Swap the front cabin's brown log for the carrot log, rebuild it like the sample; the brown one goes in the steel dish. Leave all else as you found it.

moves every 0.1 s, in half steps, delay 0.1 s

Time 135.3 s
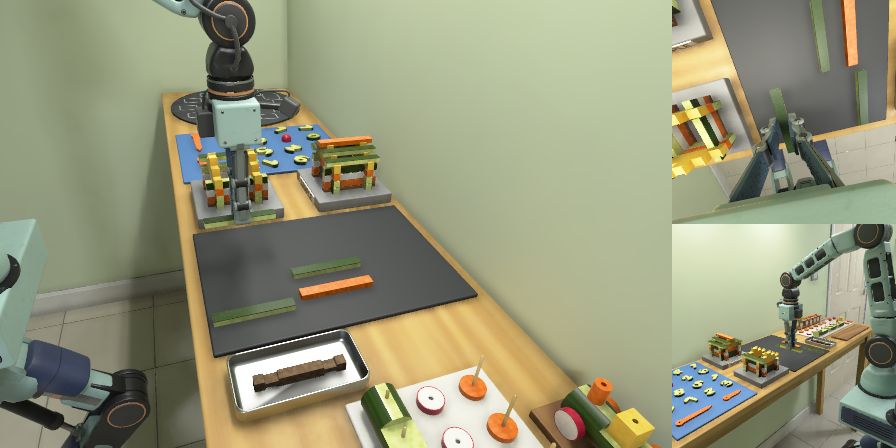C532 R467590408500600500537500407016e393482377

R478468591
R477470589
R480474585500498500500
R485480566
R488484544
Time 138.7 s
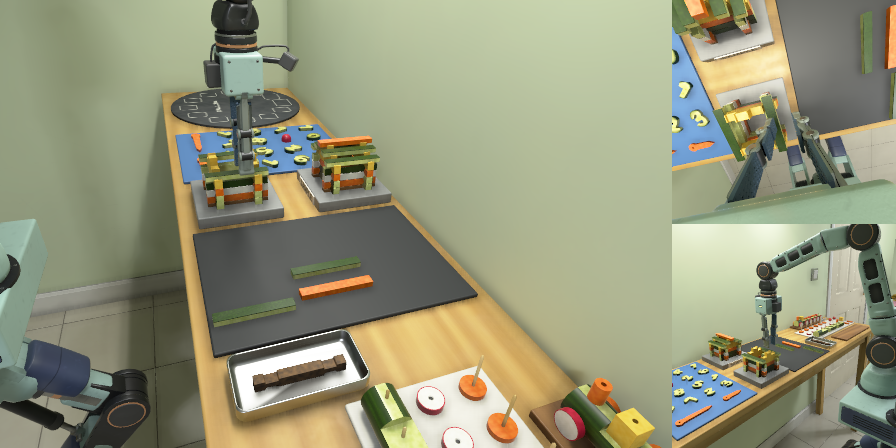C532 R464581432500600500537500407030e396483384

R569520431
R567526432499502498500
R567530432
R566532435
R568534434
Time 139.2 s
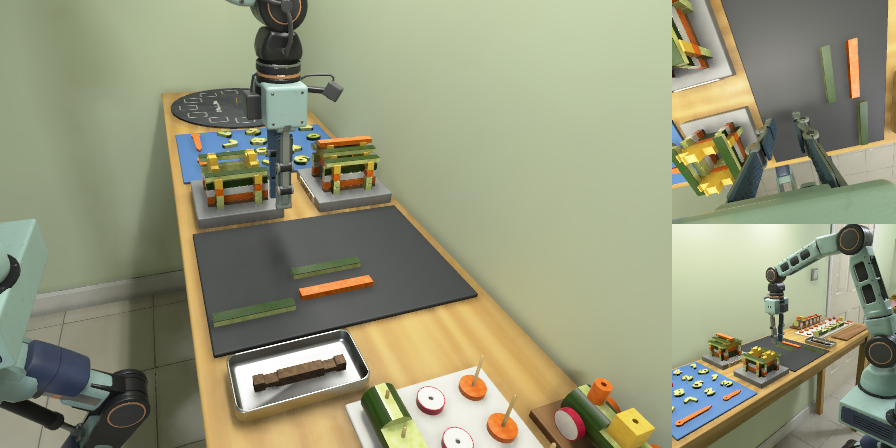C532 R484588412500600500537500407030e406486383

R566534435
R565534433499502498500
R557534442
R540530461
R524526477
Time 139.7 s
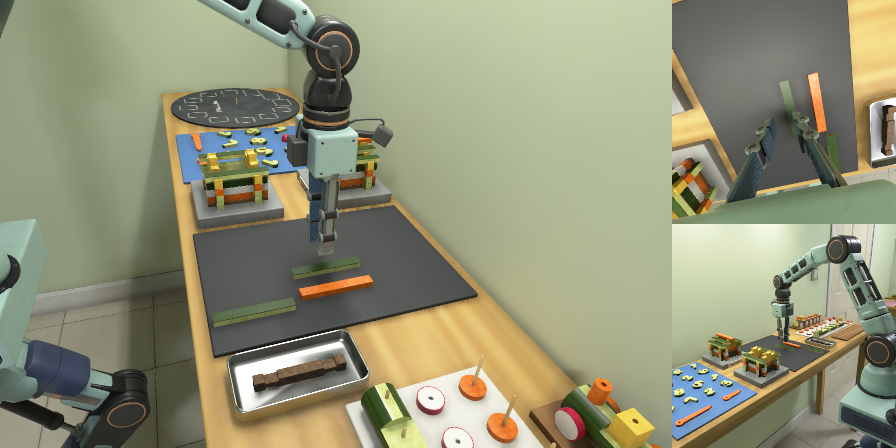C532 R500596396499600500536500407030e420493380

R508520491
R501514497
hold
hold
hold
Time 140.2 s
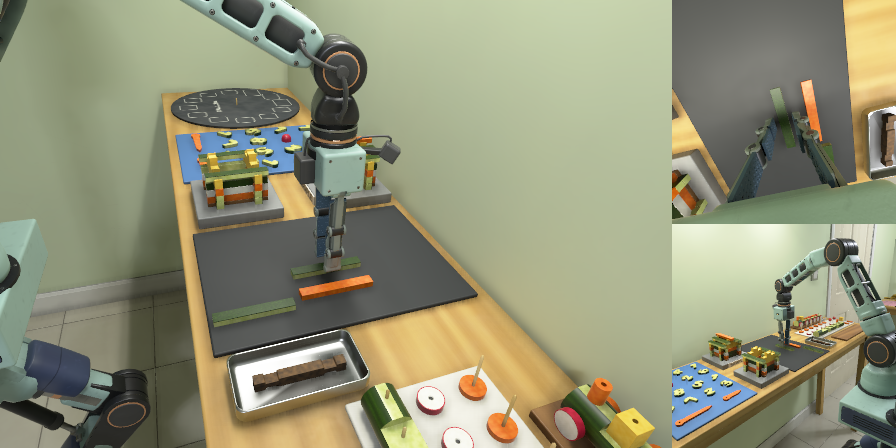C532 R503601393500600499536499407030e424495380

R499510503
R498522501502500499500
R500518500
R500508500
hold
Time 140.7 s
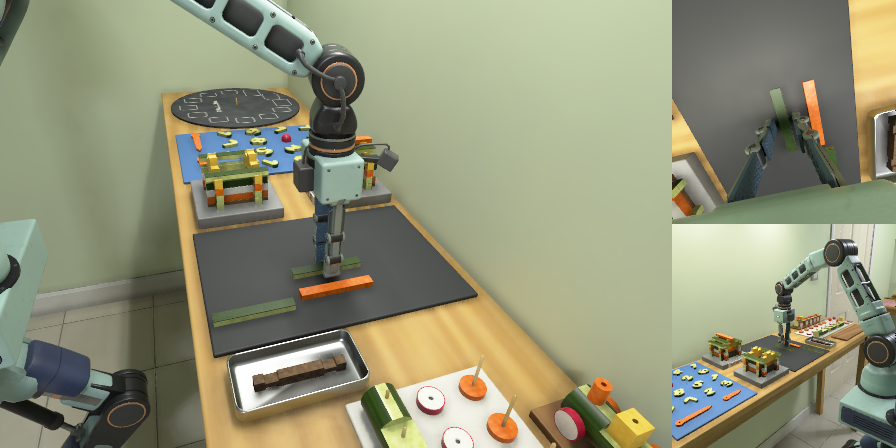C532 R503604393500600500536500407030e424495380

hold
R500500500500500500483
hold
hold
hold
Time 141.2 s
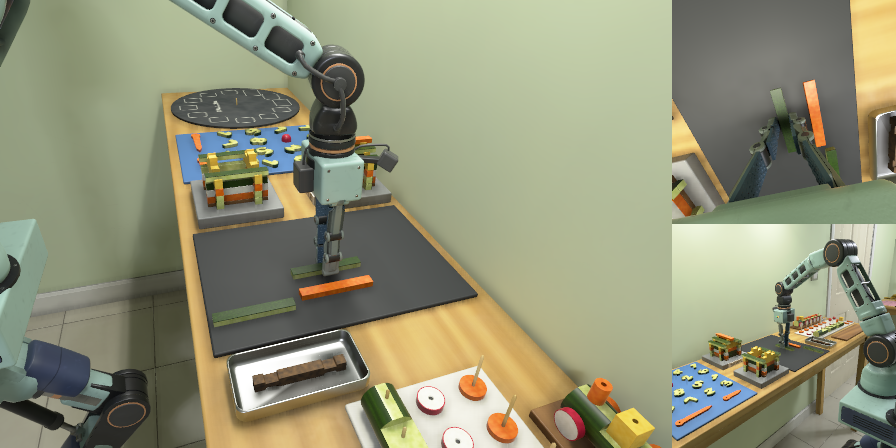C532 R503604393500600500536500407017e425496380

hold
hold
R499490498
R498480501
R489472513
R476468530
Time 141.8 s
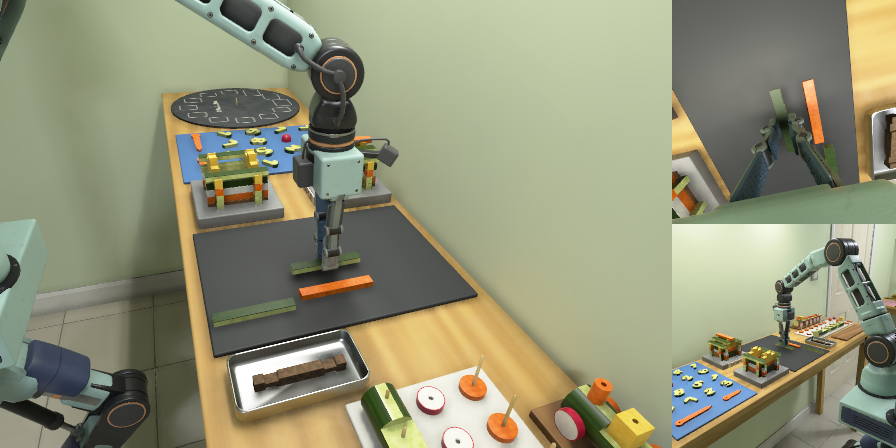C532 R503602393501600500536500407016e424495380

R458462552
R443458569
R433456577
R433454580
R434456579
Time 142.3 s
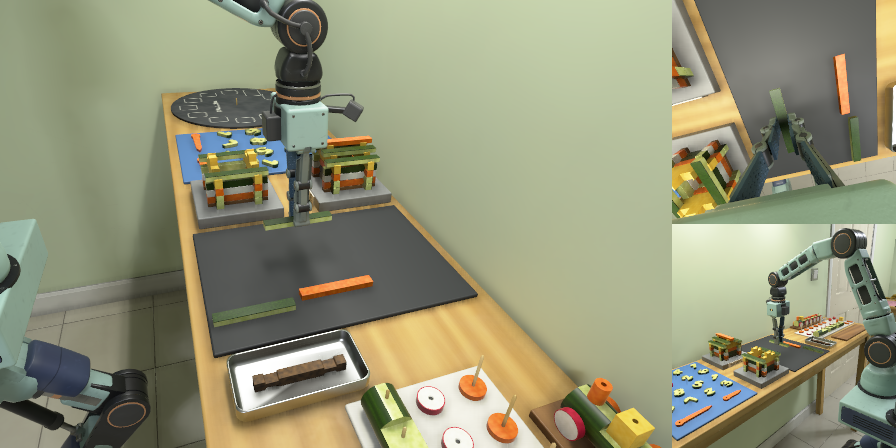C532 R489591410501600500536500407016e412489383

R437458575
R437460575501498502500
R436462578
R434468579
R437474580
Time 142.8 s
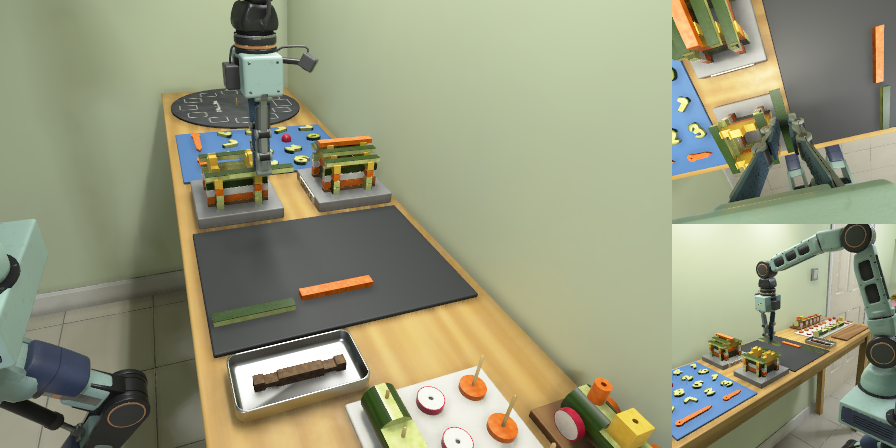C532 R471579431501600500537500407016e400485385

R436482578
R439490574
R454498556
R469502538501498502500
R487504517
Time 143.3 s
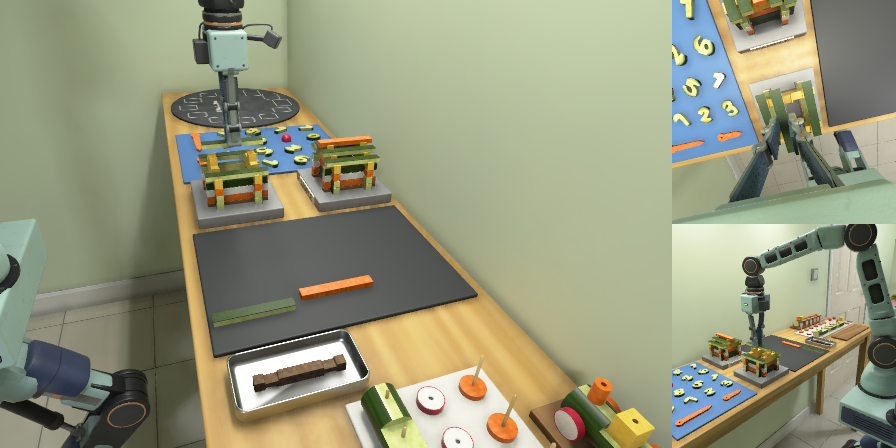C532 R455576450501600500537499407016e396484388

R496504505501500502500
hold
hold
hold
hold
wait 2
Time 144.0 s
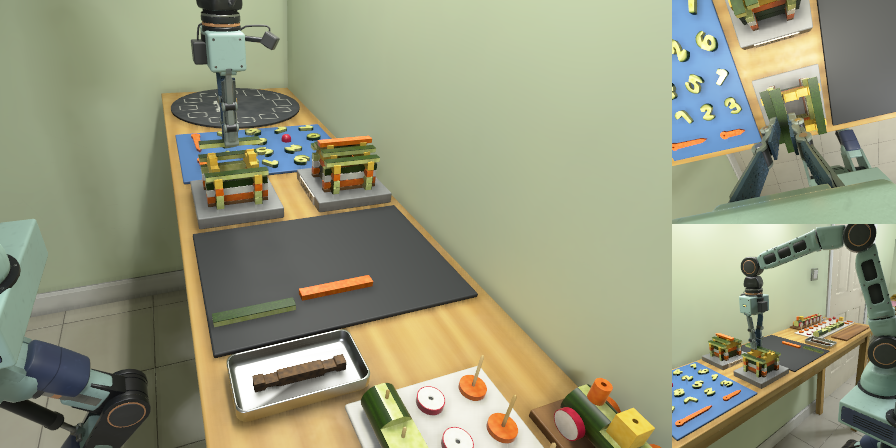C532 R454577451500600500537500407016e396484389

hold
R498504501
R498508501
R498514501
R500518500
R500520500
R500518500
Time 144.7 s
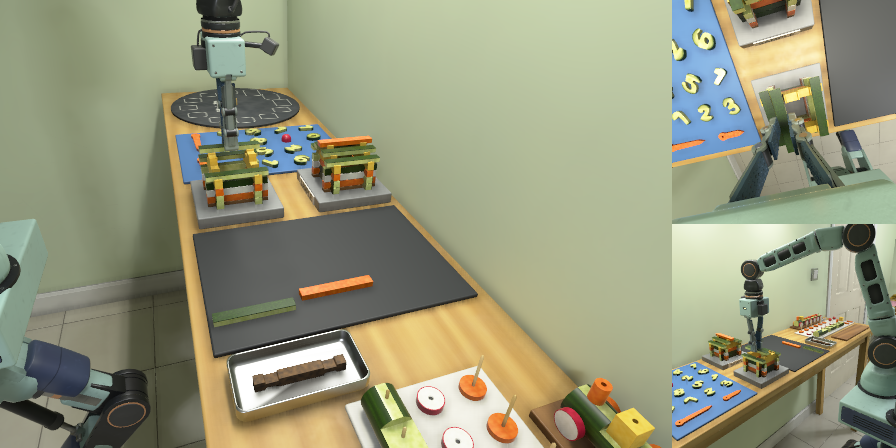C532 R454580451500600500537500407016e397484389

R500514500
R500508500
R500504500
hold
hold
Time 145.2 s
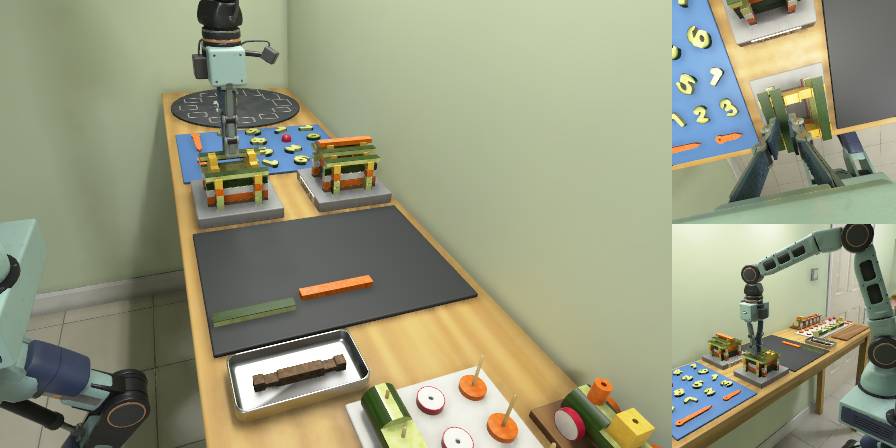C532 R454583451500600500537500407016e397485390

R500502500500500500514
hold
hold
hold
hold
hold
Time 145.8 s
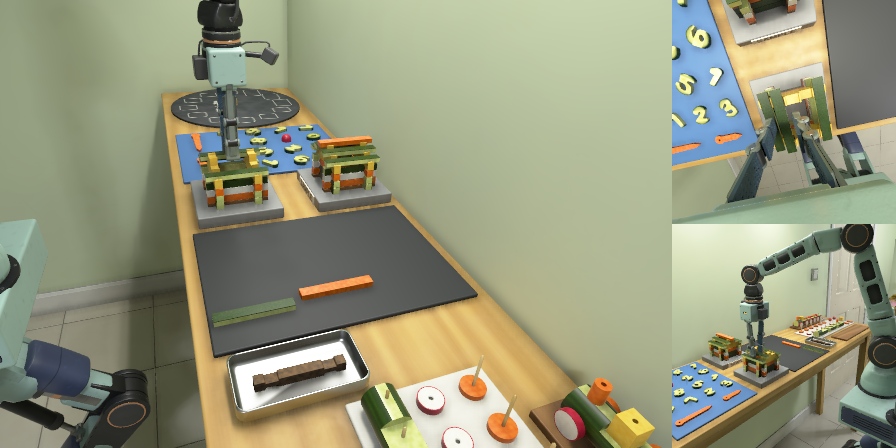C532 R454583451500600500537500407030e397485390

R500490500
R500476500
R502472492
R508478474
R515490450
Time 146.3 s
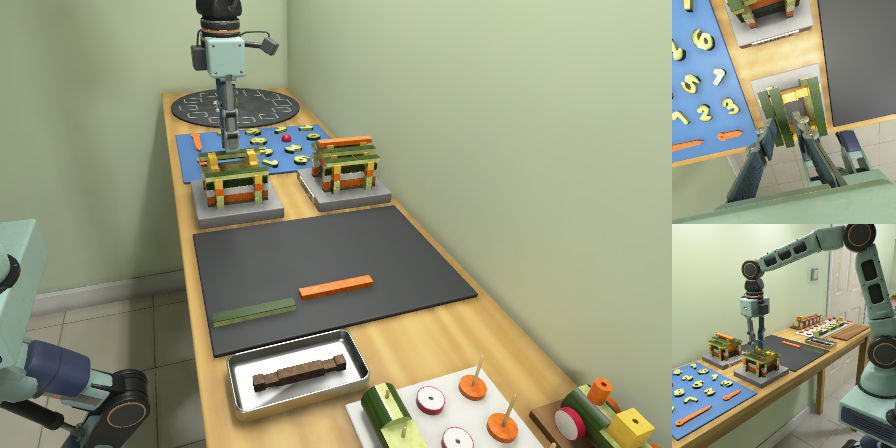C532 R454579451500600500537500407030e396484389

R522500421
R528508404
R529514401
R529520401
R527524402
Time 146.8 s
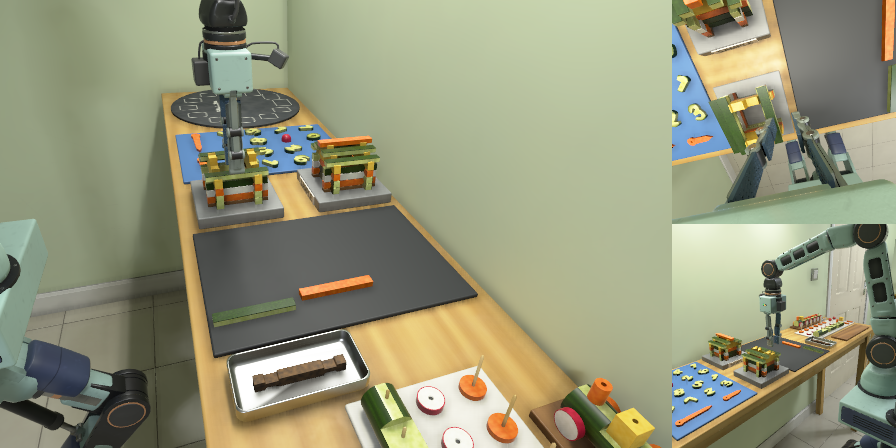C532 R461580427500600501537501407030e392482381

R529528398499502498500
R529528401
R529530401
R528532404498500501500
R529532401
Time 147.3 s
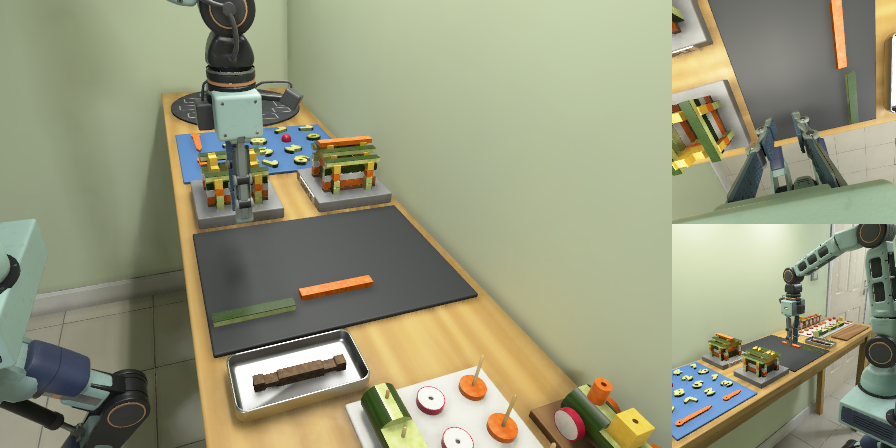C532 R469587402500600501536501407030e392481376

R529532401
R527532402
R529530401497502499500
R526526416
R517524442
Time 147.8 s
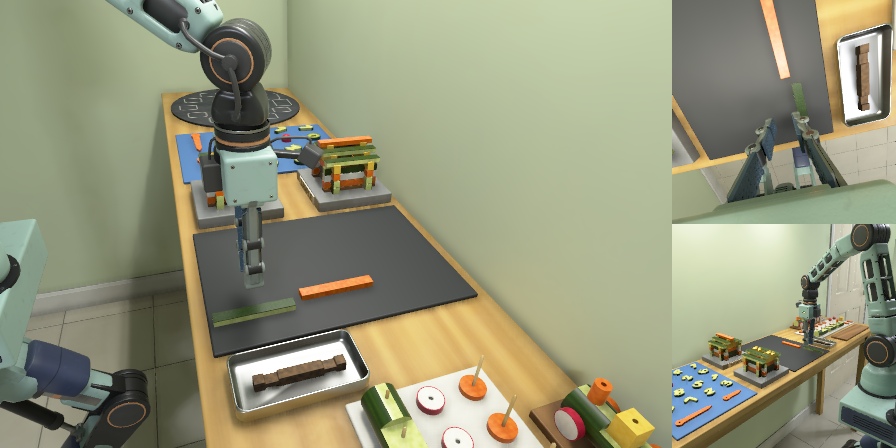C532 R477596372500600500535500407030e399483373

R510522465
R504518486
R501512497
hold
hold
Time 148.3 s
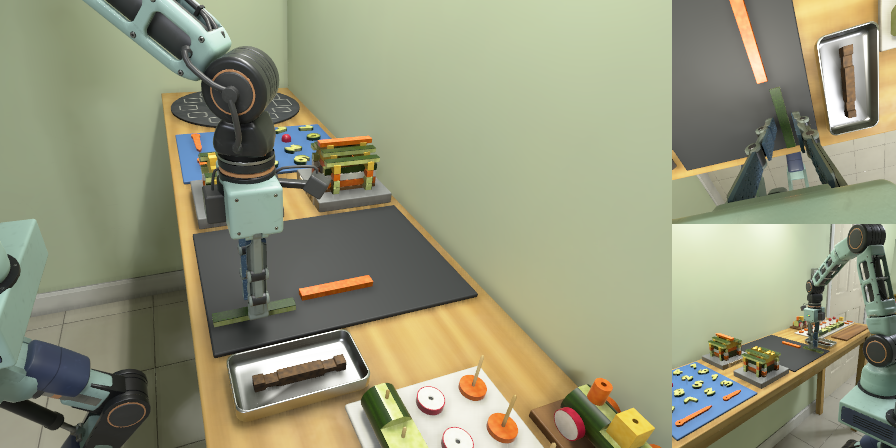C532 R479601365500600500535500406030e404485372

hold
R498510501
R498520501
R498518501
hold
R500502500502500499500
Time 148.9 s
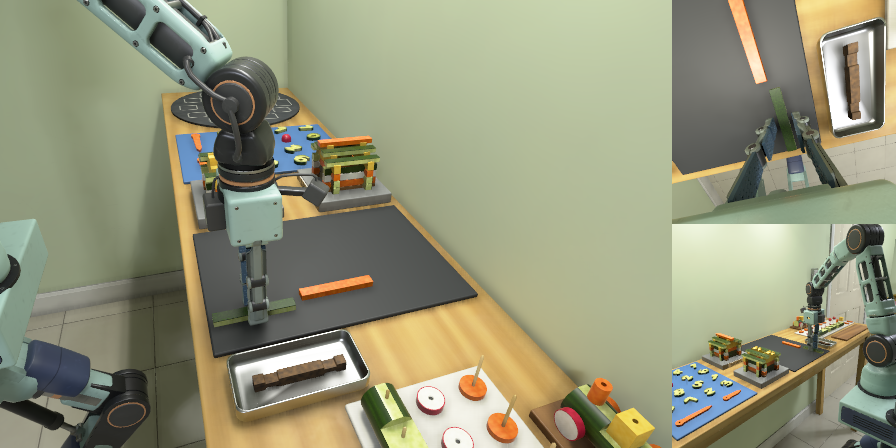C532 R479604366500600500535500406030e406485372

R500502500502500499483
R500500500
hold
hold
hold
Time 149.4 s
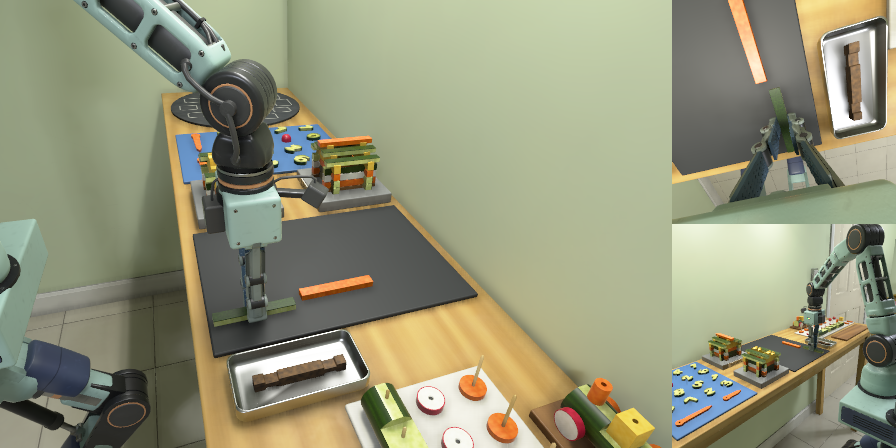C532 R479604366501600500535500406016e406485372

hold
R500494500
R499486503
R496478516
R491474537
R482472565
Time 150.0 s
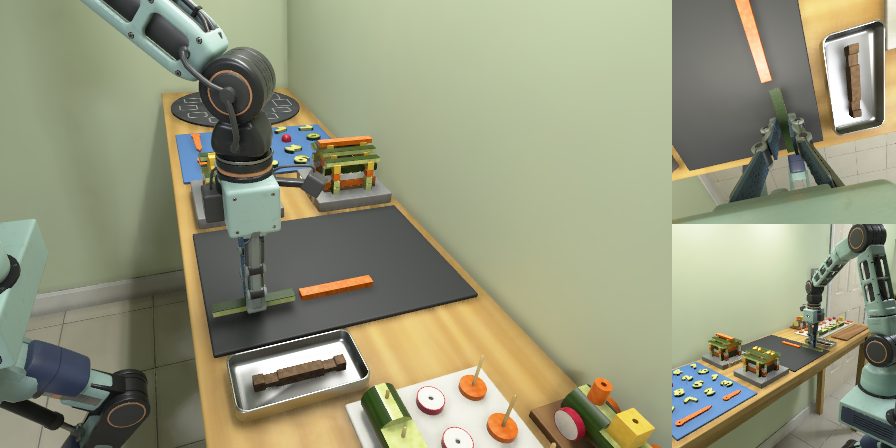C532 R478601368501600500535500406016e404484372

R475470590
R472466601
R471466602
R471466599501498502500
R472464601
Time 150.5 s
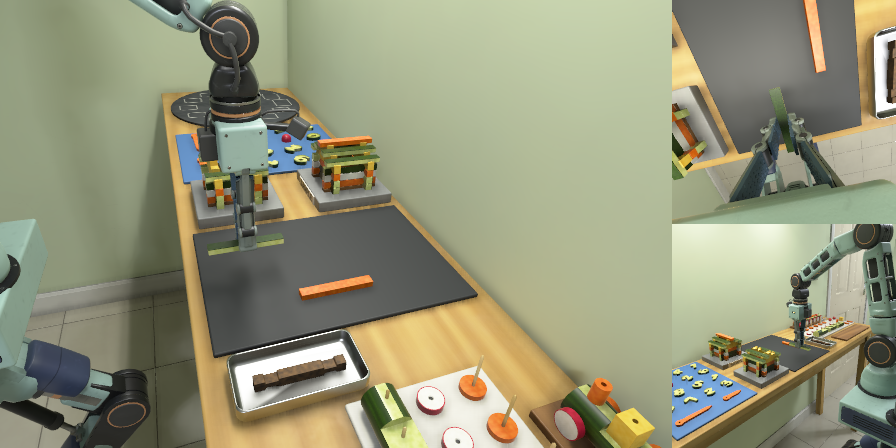C532 R472593390501600500535500406016e395482376

R473466598
R472466601
R472466601
R473470598
R473472598
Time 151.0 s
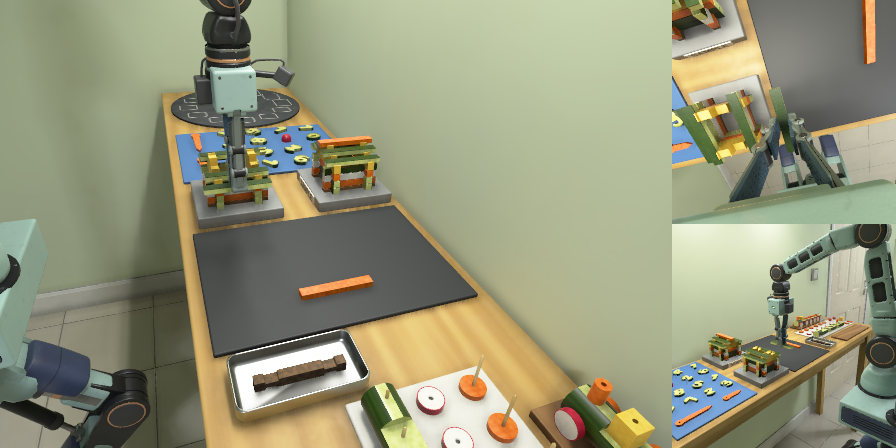C532 R463582421500600500536500407016e391482379

R475476593500498500500
R480480574
R488486548
R494492522
R498498508
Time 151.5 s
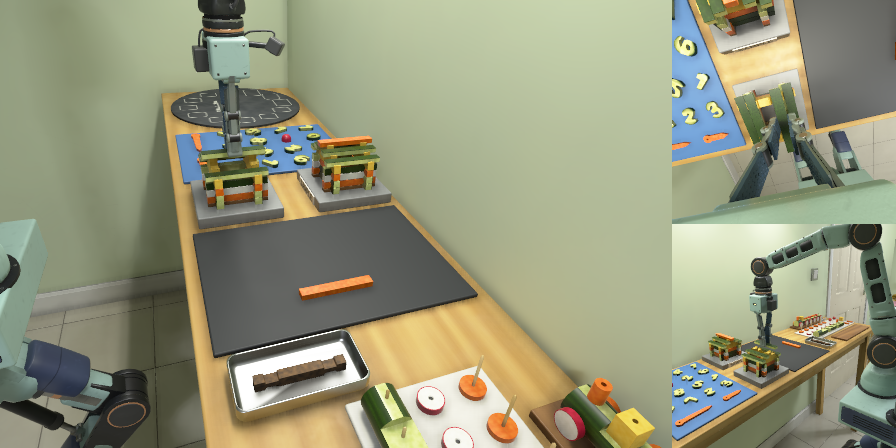C532 R458577440500600499537499407016e394483385

R500500500503500501500
hold
hold
hold
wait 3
R500504500
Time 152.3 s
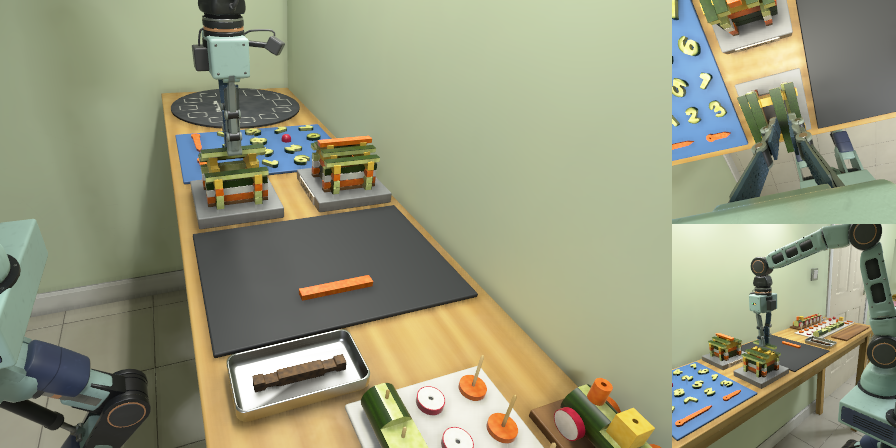C532 R458577441500600500537501407016e394483385

R500508500
R500520500
R500530500
R500526500
R500512500
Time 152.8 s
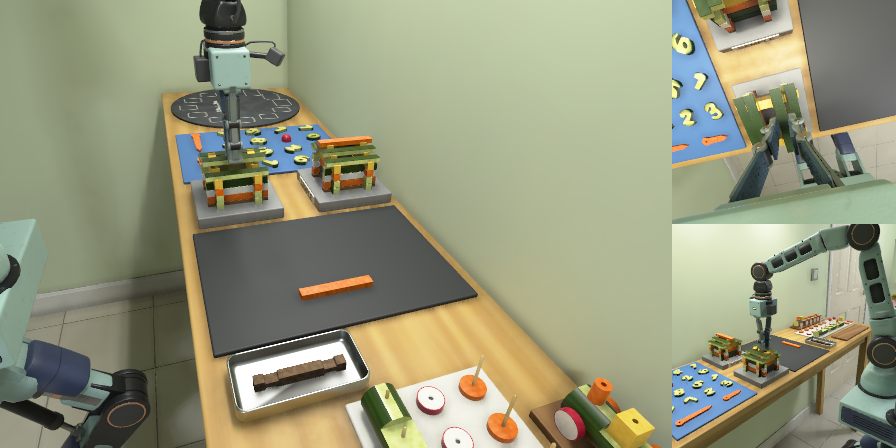C532 R458582441500600500537500407016e395483386

R500504500
hold
hold
hold
R500500500497500499514
hold
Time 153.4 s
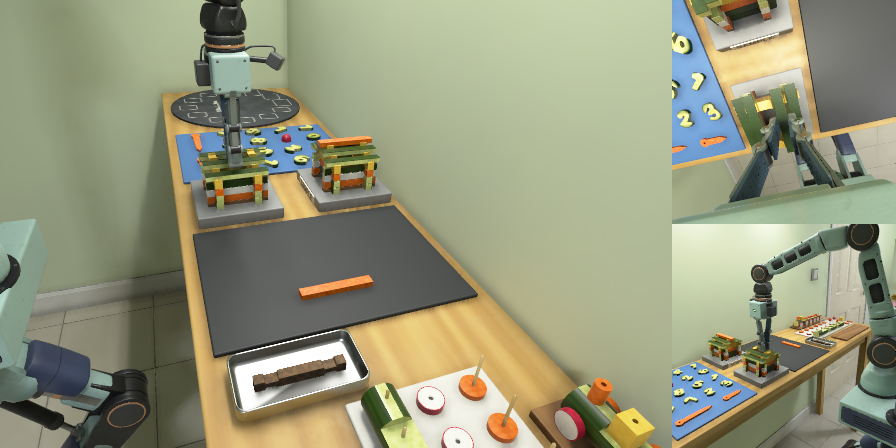C532 R458583441500600500537500407016e395483386

R500500500500500500500
R500500500
R500492500
R500476500
R505472493
